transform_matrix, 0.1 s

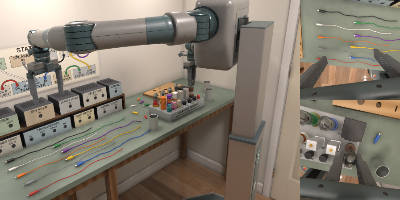R 349 -410 967, 0 0 -100, -17 -99 0, 32. L 652 501 1143, 0 0 -100, 0 -100 0, 128. Base. Camera -340 1255 1577, 49 -79 -37, -86 -51 -3
right matrix: 0.985 -0.172 -0.003 0.349 -0.172 -0.985 0.001 -0.410 -0.003 0.000 -1.000 0.967; gripper: 0.032
left matrix: 1.000 0.001 -0.001 0.652 0.001 -1.000 0.001 0.501 -0.001 -0.001 -1.000 1.143; gripper: 0.128
base: 0.000 0.000 0.000

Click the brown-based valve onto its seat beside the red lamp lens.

right matrix: 0.985 -0.171 -0.004 0.349 -0.171 -0.985 0.001 -0.410 -0.004 0.000 -1.000 0.960; gripper: 0.022
left matrix: 1.000 0.001 -0.002 0.653 0.001 -1.000 0.000 0.501 -0.002 0.000 -1.000 1.143
